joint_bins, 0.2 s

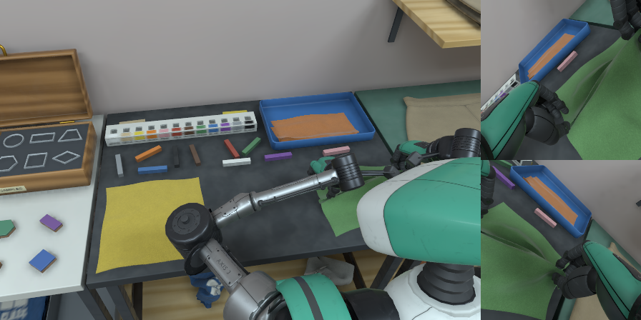R joints 121 73 -87 135 70 -76 60, 498 -190 857, 1 1 -100, 100 9 1, 0, tips 21 45 121, 23 58 125, 5 44 124, -13 47 121, -28 49 109. L joints 99 33 -71 126 50 -96 73, 498 4 842, 5 -1 -100, -98 18 -5, 13, tips 14 -32 123, 22 -59 127, 3 -60 127, -13 -59 123, -29 -60 111. Torso joints 91. Base. Camera -73 355 1593, 68 -14 -72, -20 -98 1

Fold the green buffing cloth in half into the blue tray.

130 127 131 126 132 126 126 0 128 128 128 128 128 128 128 128 128 128 128 128 128 128 128 128 128 128 128 128 128 128 149 128 135 128 127 117 127 129 119 127 129 120 127 128 119 127 128 128 128 128
